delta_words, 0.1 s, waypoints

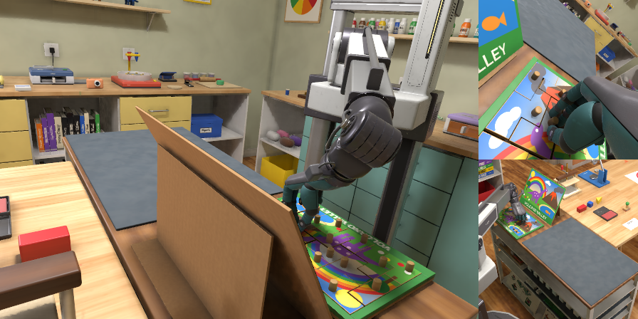R 141 329 570, -2 100 -3, -47 2 88, 8, tips 15 37 122, 24 63 122, 6 57 122, -9 30 73, -18 31 65. Base. Camera 360, 3 34 94, 100 -9 0

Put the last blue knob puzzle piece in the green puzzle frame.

R right 0 tipaway 0 open 12t500492500i500507500m500508500r500500501l500500502 B501500500
